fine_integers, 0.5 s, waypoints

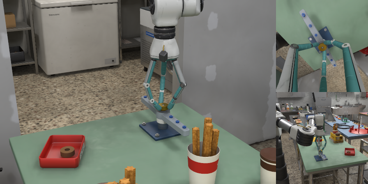R 419 -111 84, 0 0 -100, 61 -79 0, 29, tips 0 -19 198, 20 2 199, -13 19 199. Base. Camera 784 868 522, -26 -90 -36, -96 28 -1
41932,-11058,8426,-29690,-10133,-21,2853,0,-1931,19813,1963,211,19927,-1284,1901,19921,0,0,0

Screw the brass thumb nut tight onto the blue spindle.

41940,-11210,16172,-29696,-10138,-14,5996,0,-3993,19917,3341,1773,19929,-3170,2081,19922,-9,3,1
